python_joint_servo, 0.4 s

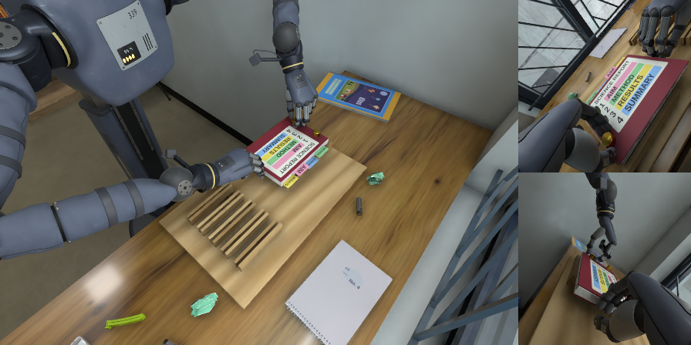R joints 64 52 -99 115 -144 5 -153, 444 -28 46, 20 46 -87, 34 80 50, 8, tips 15 35 124, 21 58 125, 4 58 125, -12 59 122, -28 61 109. L joints 97 62 -119 122 55 -38 42, 471 192 70, -1 0 -100, -82 58 1, 24, tips 15 -28 124, 24 -67 125, 6 -66 125, -10 -41 65, -21 -39 59. Torso joints 708. Camera 714 -415 630, -33 53 -78, 87 50 -3
right.servo_j([1.115, 0.909, -1.724, 2.014, -2.521, 0.086, -2.674])
right.gripper.move(0.008)
right.move_thumb(0.015, 0.035, 0.124)
right.move_index(0.021, 0.058, 0.125)
right.move_middle(0.004, 0.058, 0.125)
right.move_ring(-0.012, 0.059, 0.122)
right.move_little(-0.028, 0.061, 0.109)
left.servo_j([1.697, 1.078, -2.085, 2.136, 0.956, -0.660, 0.741])
left.gripper.move(0.024)
left.move_thumb(0.015, -0.028, 0.124)
left.move_index(0.024, -0.067, 0.125)
left.move_middle(0.006, -0.066, 0.125)
left.move_ring(-0.010, -0.041, 0.065)
left.move_little(-0.021, -0.039, 0.059)
torso.move(0.708)

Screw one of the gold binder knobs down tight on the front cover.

right.servo_j([1.126, 0.909, -1.731, 2.015, -2.515, 0.086, -2.672])
right.move_middle(0.004, 0.059, 0.126)
right.move_little(-0.028, 0.061, 0.110)
left.servo_j([1.533, 0.937, -1.904, 2.234, 0.655, -1.279, 1.635])
left.gripper.move(0.026)
left.move_thumb(0.015, -0.026, 0.125)
left.move_index(0.023, -0.066, 0.126)
left.move_middle(0.006, -0.067, 0.125)
left.move_ring(-0.010, -0.040, 0.066)
left.move_little(-0.021, -0.039, 0.060)
torso.move(0.706)
